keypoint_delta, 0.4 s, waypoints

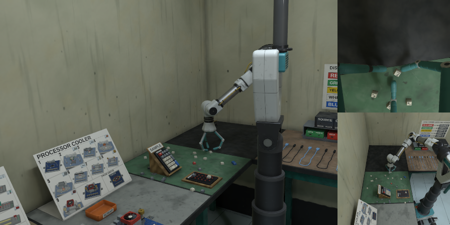R 213 730 1837, 0 100 0, 26 -1 -97, 40, tips 0 -27 167, 23 13 167, -23 13 168. Base. Camera 724, -1 24 97, 100 6 0

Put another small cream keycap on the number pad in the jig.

R500504500501500496499500504t500502500i498499500m503499500 B500500500
